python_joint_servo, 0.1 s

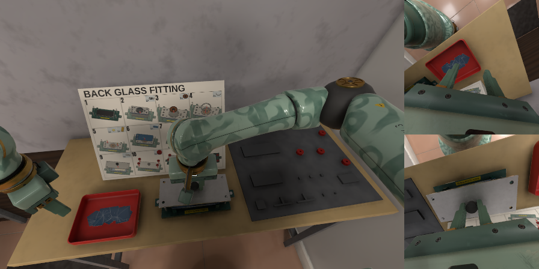R joints 90 15 -101 111 108 -97 127, 368 -13 82, -1 0 -100, 1 100 0, 25. L joints 48 73 -46 133 116 -117 49, 346 317 129, -1 0 -100, 71 71 -1, 56. Torso joints 314. Base. Head -7 49. Camera 153 -10 547, 66 -8 -75, -12 -99 0
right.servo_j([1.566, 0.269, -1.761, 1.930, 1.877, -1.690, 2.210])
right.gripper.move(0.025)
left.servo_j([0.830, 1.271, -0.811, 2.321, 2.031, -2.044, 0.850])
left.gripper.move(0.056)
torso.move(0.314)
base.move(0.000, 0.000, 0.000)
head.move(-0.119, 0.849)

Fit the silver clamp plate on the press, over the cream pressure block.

right.servo_j([1.556, 0.263, -1.767, 1.920, 1.866, -1.687, 2.206])
right.gripper.move(0.000)
left.servo_j([0.828, 1.272, -0.810, 2.319, 2.030, -2.042, 0.846])
